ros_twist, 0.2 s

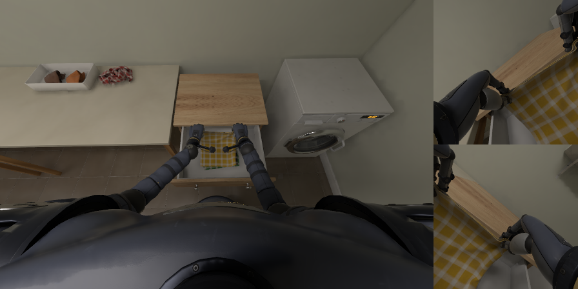R 566 -105 855, 48 7 -87, 86 13 49, 0, tips 13 42 125, 22 53 127, 1 53 126, -13 47 121, -27 49 110. L 562 89 855, 48 -5 -87, -87 9 -49, 0, tips 15 -40 125, 22 -52 126, 9 -54 127, -12 -47 122, -28 -49 110. Base. Head 0 64. Camera 112 0 1604, 44 0 -90, 0 -100 0

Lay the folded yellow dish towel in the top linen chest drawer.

right_twist: {linear: {x: -0.026, y: 0.004, z: -0.049}, angular: {x: 0.02, y: 0.04, z: 0.04}}
right_gripper: {position: 0.000}
right_thumb: {thumb_x: 0.000, thumb_y: 0.000, thumb_z: 0.000}
right_index: {index_x: 0.000, index_y: 0.000, index_z: 0.000}
right_middle: {middle_x: 0.000, middle_y: 0.000, middle_z: 0.000}
right_ring: {ring_x: 0.000, ring_y: 0.000, ring_z: 0.000}
right_little: {little_x: 0.000, little_y: 0.000, little_z: 0.000}
left_twist: {linear: {x: -0.025, y: -0.001, z: -0.048}, angular: {x: 0.00, y: 0.03, z: -0.04}}
left_gripper: {position: 0.000}
left_thumb: {thumb_x: 0.000, thumb_y: 0.000, thumb_z: 0.000}
left_index: {index_x: 0.000, index_y: 0.000, index_z: 0.000}
left_middle: {middle_x: 0.000, middle_y: 0.000, middle_z: 0.000}
left_ring: {ring_x: 0.000, ring_y: 0.000, ring_z: 0.000}
left_little: {little_x: 0.000, little_y: 0.000, little_z: 0.000}
cmd_vel: {linear: {x: 0.000, y: 0.000}, angular: {z: 0.00}}
head: {pan: 0.00, tilt: 0.00}
